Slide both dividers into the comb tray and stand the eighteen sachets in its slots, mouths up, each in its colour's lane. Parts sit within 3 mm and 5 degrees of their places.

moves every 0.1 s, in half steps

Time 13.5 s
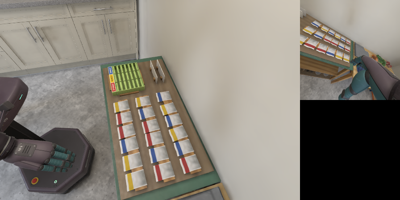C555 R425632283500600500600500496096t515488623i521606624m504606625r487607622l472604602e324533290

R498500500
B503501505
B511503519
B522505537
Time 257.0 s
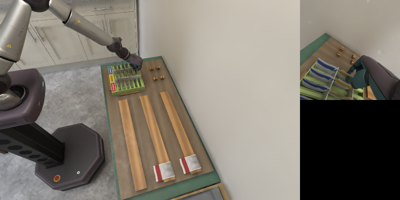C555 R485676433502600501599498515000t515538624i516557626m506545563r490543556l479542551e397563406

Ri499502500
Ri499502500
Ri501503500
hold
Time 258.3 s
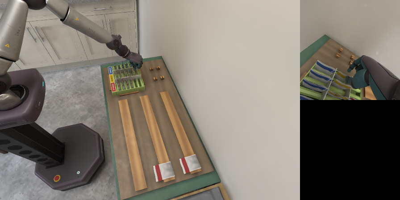C555 R484671433502600501599498515002t515538624i519566625m506545563r490543556l479542551e395559403

R510422431i501502500
R515444393i501502500
R519466367i501503500
R520482359i501503500
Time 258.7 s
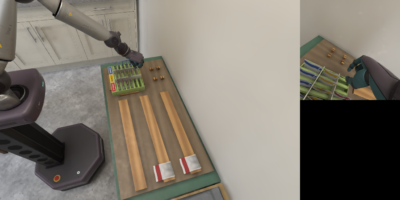C555 R487660420502600501599498515004t515538624i520568625m506545563r490543556l479542551e397549392

R520490355502500498500i501503500
R520496355503500494500
R519498353503500490500
R517502355502498486500
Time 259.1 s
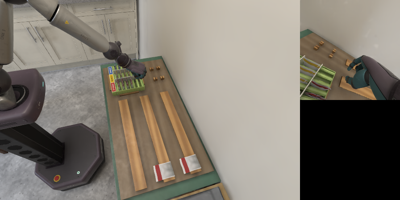C555 R490660397504600502599496515005t515538624i521571625m506545563r490543556l479542551e403544376

R517504355503498482500
R517506355503498480500
R517506353505498478500
R517506353505498477500e532506404
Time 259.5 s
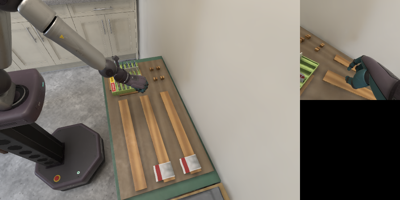C555 R493660377513599503598487515005t515538624i521571625m506545563r490543556l479542551e408542361

R517508353506498475500
R515510355506496475500
R514512357506496473500
R515514355506496473500
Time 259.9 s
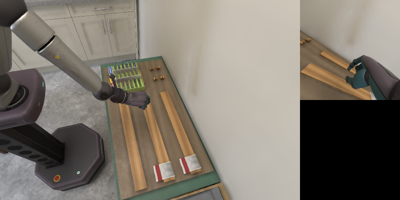C555 R497662351528596507594472517005t515538624i521571625m506545563r490543556l479542551e413544346

R515514355506498471500
R517514355504498470500
R515516355504498470500
R517520355504496470500
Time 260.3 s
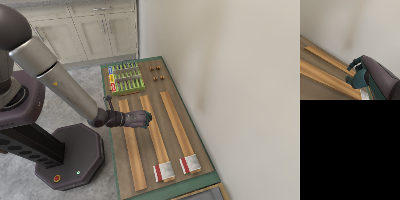C555 R501664329542590510588457517005t515538624i521571625m506545563r490543556l479542551e419551331

R514526357506496471500
R514532359506496471500
R514538361506498473500
R515544363506498473500
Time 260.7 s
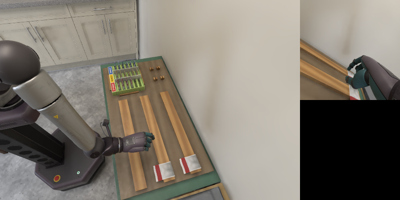C555 R504668309554583513581444517005t515538624i521571625m506545563r490543556l479542551e423563315

R515554367504498474500
R513564377503498478500
R511572396503498482500
R507570420
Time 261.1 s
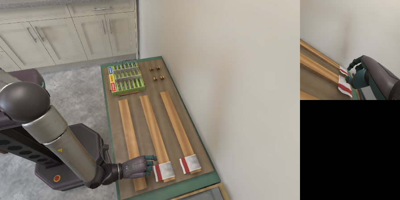C555 R507678286565574516572433517005t515538624i521571625m506545563r490543556l479542551e426581301

R506560446501500492500
R503542468
R500524486
hold
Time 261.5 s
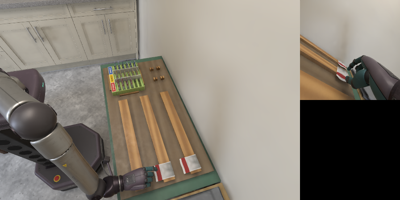C555 R508686279567572517570431517005t515538624i521571625m506545563r490543556l479542551e426592296

hold
hold
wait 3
R497498504
hold
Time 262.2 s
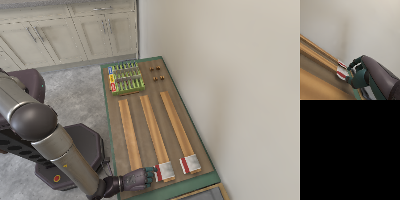C555 R508686279568572516570431516005t515538624i521571625m506545563r490543556l479542551e426593296

hold
hold
hold
R506504503500498500500t500489501i496495500m500499508r500497507l500498505
R512510504
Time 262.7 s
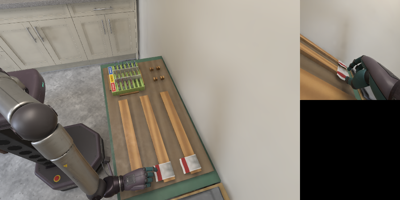C555 R508687279568572517570430517006t515537624i520571626m506544564r490543557l479541552e426593296

R516520504i496496500
R516524504t500496500i497498500m500500506r500500503
R518524505r500500502l500500502
R521518507m500500502r500500502
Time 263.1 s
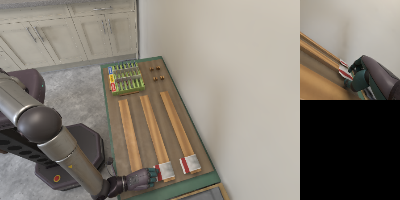C555 R512691279567572517570431517013t515527625i515567626m506544574r490540564l478540557e427597296

R523510507m500500501r500500502
R523504509r500500502l500500502
R517498506
hold
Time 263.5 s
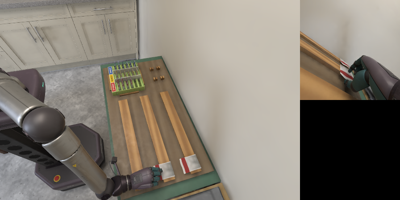C555 R515692281567572517570431517012t515528624i515566626m507543574r490540566l478540559e428600297

Rl501499501
hold
hold
R498494500t500505500i500494500
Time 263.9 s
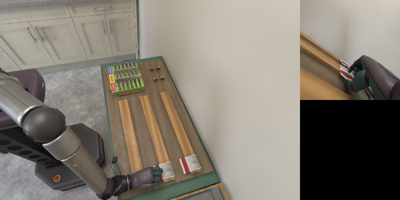C555 R515692281567572517570431517012t515528624i515566626m507543574r490540566l479539560e428600298

R498490500
R498484500t500505500i501494500
R498482502t500505500i501494500
R500482502t500505500i501494500
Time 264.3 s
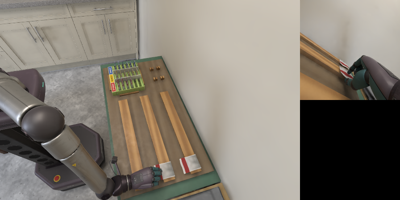C555 R515690281567572517570431517004t515533625i516560626m507543574r490540566l479539560e428599298

R500482502t500503500i500497500
R500484502t500503499i500495498l500500499
R500484502t500507497i501491496m500500497r500500497l500500498
R500484502t501510496i502489495l501500497
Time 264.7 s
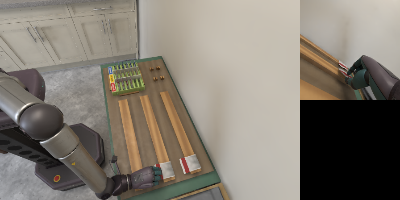C555 R516687281567572517570431517000t515536624i516556625m507544573r490540565l479539559e428597298

R500482502i502491497m500500497r500500497
R501476504t501509497i501491497m500500497r500500497l501501497
R503466508498500502500m500500497r500500497
R503444521497500508500m500500497r500500497l500500498
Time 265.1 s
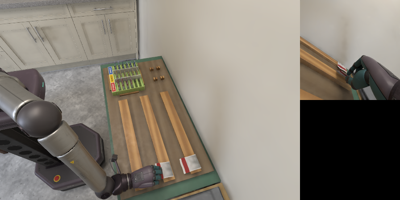C555 R516685281567572517570431517000t515538623i516554625m507544570r490540561l479540556e428594299

R499422536496500514500m500500497r500500497l500500498
R492402557495502522500
R481394574494502527500m500500497r500501497l500501498
R475398593494502529500
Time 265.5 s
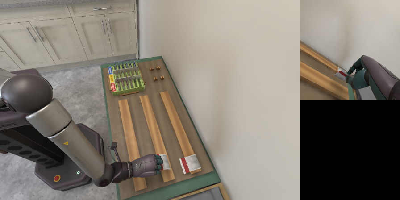C555 R516672288560579515576438518000t515539623i516554624m507544567r491540559l479540553e427577307

R468410609494502527500m500500497l500501498
R465428620494502525500
R464442628495502522500m500501498r499501499l500501499
R463452632495500520500
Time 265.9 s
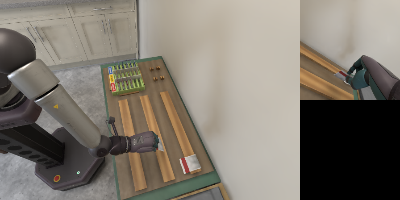C555 R510658308547587511585451519000t515539623i516554624m507544563r490541557l478541551e421557322

R463458636496500516500
R464464636496500514500r500501499
R464468638496500514500
R464474638498500514500
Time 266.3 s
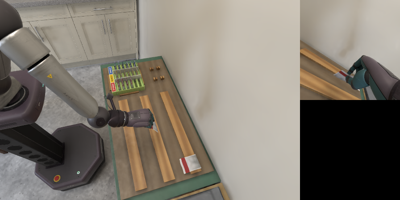C555 R504653330540591509589459520000t515539623i516554624m507545563r490542556l478541551e414546335

R462476638498500512500
R464478638498500512500
R464480638498500512500
R464484638496502514500
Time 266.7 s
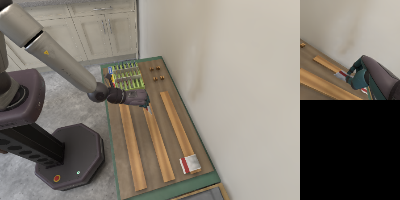C555 R499650352534594508591465520000t515539623i516554624m507545563r490542556l478541551e407540346

R464486638496502514500
R464488640496502516500
R464490638498500516500
R466494641497500518500
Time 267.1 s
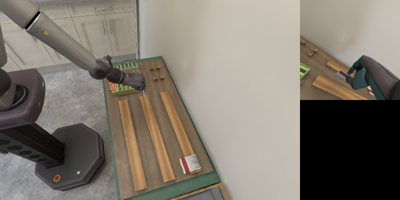C555 R493648374526596506594473520000t515539623i516554624m507545563r490542556l478541551e401536359

R466498639497502520500
R466500639495502523500
R466506639494502525500
R469510633494502525500
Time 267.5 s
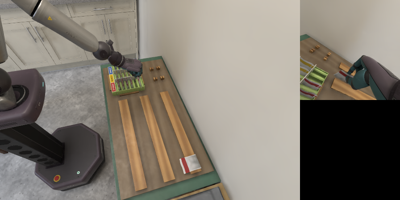C555 R488649393516599503597484519000t515539623i516554624m507545563r490542556l478541551e395537373

R471514621494502525500
R476514600495502523500
R481512574497502520500
R490508545
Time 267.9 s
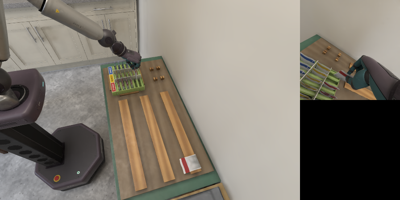C555 R483651412501600500598499518000t515539623i516554624m507545563r490542556l478541551e393541383

hold
R497500506
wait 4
R499498496
R499498494
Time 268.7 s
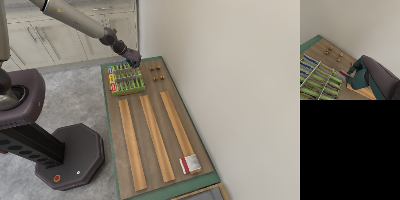C555 R483652414500600500598500518000t515539623i516554624m507545563r490542556l478541551e393542384

hold
Rt502506498r500501500
hold
hold
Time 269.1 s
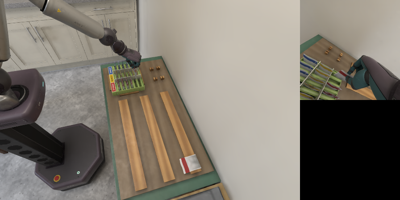C555 R483652413500600500598500518000t516539623i516554624m507545563r490543556l478541551e393542384

R500518498497498504500
R500540498497498506500
R500566498
R498582498
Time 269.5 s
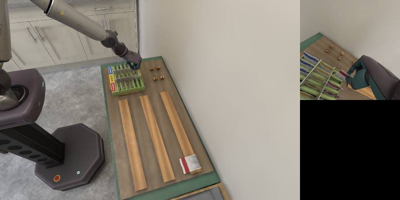C555 R483655413498600499598502519000t516539623i516554624m507545563r490543556l478541551e396544385

R499586496
R499584496
R499572496
R498560498
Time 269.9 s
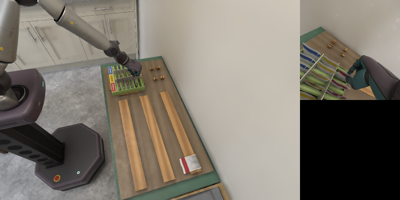C555 R483670413497600499598503519000t516539623i516554624m507545563r490543556l478541551e402551390

R498542498
R498528500
R498516498
hold
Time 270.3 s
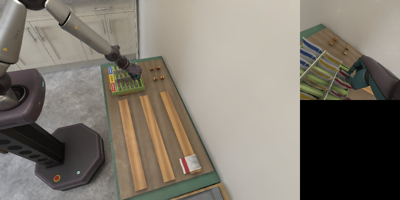C555 R483676413497600499598503519000t516539623i516554624m507545563r490543556l478541551e404555392

hold
hold
hold
Rt499500500i500502500l501500500
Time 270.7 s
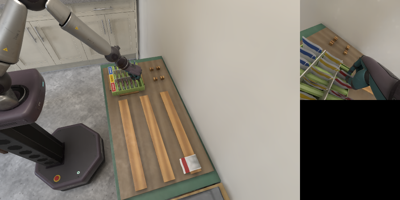C555 R483677413498600499598503519000t516539623i516554624m507545563r490543556l478541551e404555392

Rt500501500
Rt500501500i500502500
Rt501500500i500502500
Ri499502500
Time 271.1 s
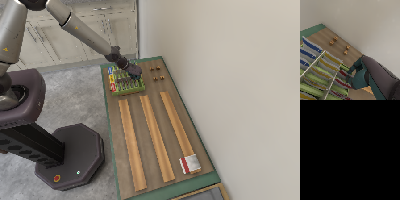C555 R483677413497600499598503519000t516538623i516558625m507545563r490543556l479542551e404555392

Ri499502500
Ri500502500
Ri501502500
Ri501503500
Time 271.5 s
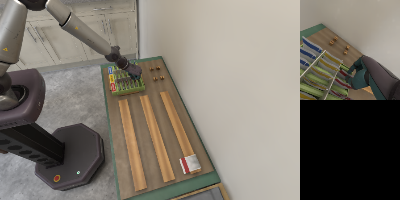C555 R483677413498600499598503519000t516538623i516560625m507545563r490543556l479542551e404555392

hold
Ri501503500
hold
Ri501502500
Ri501503500
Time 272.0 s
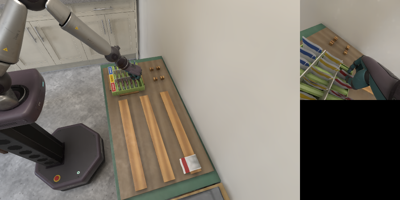C555 R483677413498600499598503519001t516538623i518563625m507545563r490543556l479542551e404555392

R498490498i501503500
R498474498i501503500
R500450498i501504501
R501424494i502504501
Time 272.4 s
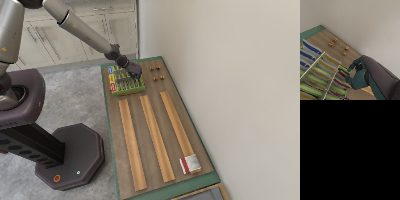C555 R483672413498600499598503519003t516538623i519568625m507545563r490543556l479542551e403553391

R510416473501500494500i502504501
R525424437502498488500
R538444402505498480500i501502500
R549464382505498477500
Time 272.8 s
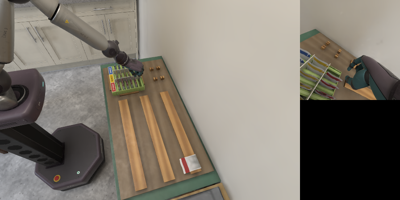C555 R487661404504600500598496520005t516538623i521571626m507545563r490543556l479542551e400546383

R552480372506498475500
R552492372506498475500e547494414
R553498370506498475500e551502410
R553502370508498475500e551510408
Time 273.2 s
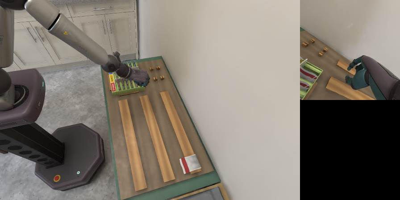C555 R497660384518598503596482520005t516538623i521571626m507545563r490543556l479542551e407544369

R553504368508496475500e552518406
R553506368507496477500e552524406
R553506370505498477500e549528408
R555508370505498477500e547534410
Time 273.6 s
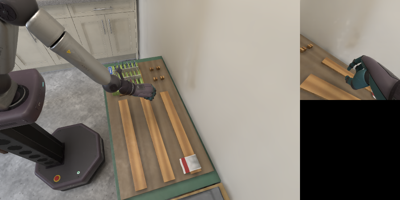C555 R506661363531595507593469521005t516538623i521571626m507545563r490543556l479542551e415547355

R555510370505498477500
R555510370505498477500
R553512370507498477500
R553512370507498477500
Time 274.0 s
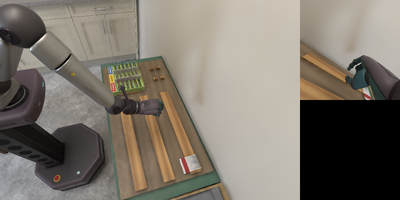C555 R516662343542590510588457521005t516538623i521571626m507545563r490543556l479542551e422553341

R553514370507498477500
R553514370505498477500
R552518372505498477500
R552522372505498477500
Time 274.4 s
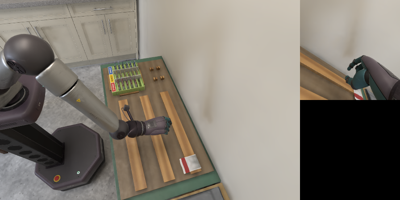C555 R525665323553584514581445520005t516538623i521571626m507545563r490543556l479542551e427564327

R552530374505498478500
R552538376505498478500
R551546380505498480500
R549558384505498482500
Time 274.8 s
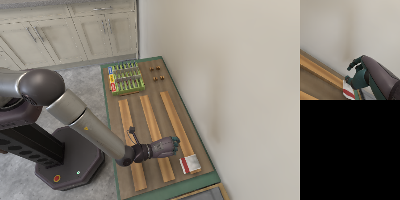C555 R533670306561578516575437520005t516538623i521571626m507545563r490543556l479542551e432580314

R543566395504500484500
R537572412502500486500
R528568433
R518558456
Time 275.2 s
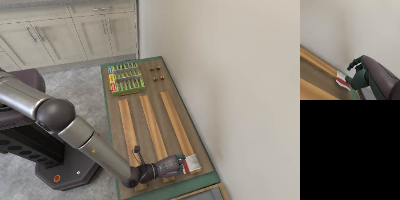C555 R540682289566573518570431519005t516538623i521571626m507545563r490543556l479542551e433601306

R510540475
hold
hold
hold
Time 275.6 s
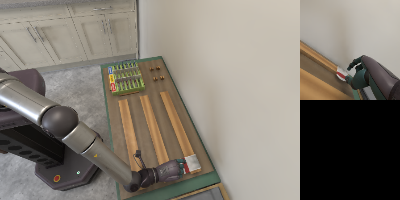C555 R541686287567572518570431519005t516538623i521571626m507545563r490543556l479542551e433609304

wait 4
R497496506
hold
hold
hold
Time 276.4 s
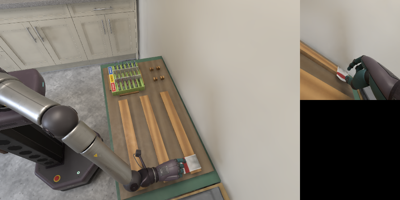C555 R541686288567572518570431519005t516538623i521571626m507545563r490543556l479542551e433609305

hold
R504506499502498498500t499489502i494498500m499499511r500497510l500498508
R508516499
R512526500i495497500l500498507
R514528502t499497500i498499500m500500503
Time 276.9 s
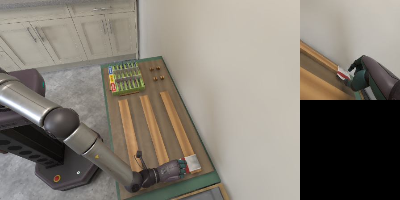C555 R542687287567572519569430519012t515529625i516570626m506543573r490540565l479539558e433613304

R515524506t500499500i500496500
R519516509i500497500
R523508509
R523502507
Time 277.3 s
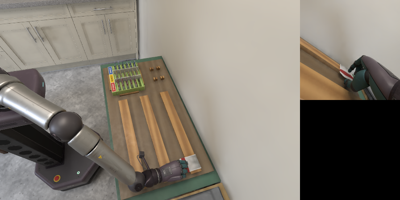C555 R546691288567572519569430519013t515528625i515567626m506543574r490540566l479539560e433620305

R517500506
hold
hold
Rt500499500
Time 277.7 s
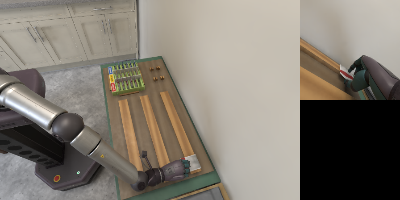C555 R548692289567572519569430519012t515528625i515567626m506543574r490540566l479539560e433624306

hold
hold
Rt499498500
R498496502t500505500i500494500
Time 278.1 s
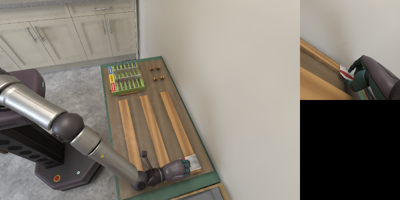C555 R548692289567572519569430519012t515528624i515567626m506543574r490540566l479539560e433624306

R498490502
R498486502i500493500
R498482502t500505500i501493500
R498482502t500502499i501496498
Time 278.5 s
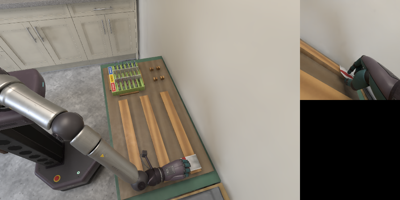C555 R548690289567572519569430519005t515532625i516560626m506543574r490540566l479539560e433622306

R498482502t500506498i501493497m500500499r500500498l500500499
R500482502t501510497i502490496m500500497r500500497l501500497
R500482502t501510497i501491497
R500484502m500500497r500500497
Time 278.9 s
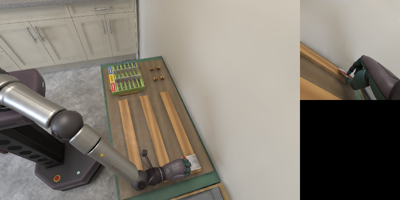C555 R549688289567572519569430519000t516536623i517556624m506544572r490540564l479539558e433619306

R500486502i501492498m500500497r500500497l501500497
R500480502m500500497
R501472504t501507498m500500497r500500497
R500452512t501508498i501492497m500500497r500500497l500500498
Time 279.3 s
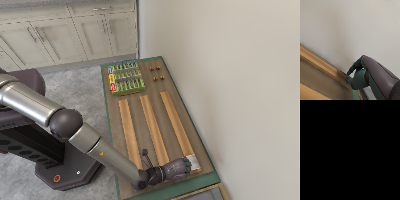C555 R549685289567572519569430519000t516538623i517555625m506544568r490540561l480539555e434617307

R494432527
R484410544i501492497m500500497r500501498l500501498
R469398562
R456398581500498502500i501492497m500500497r499501498
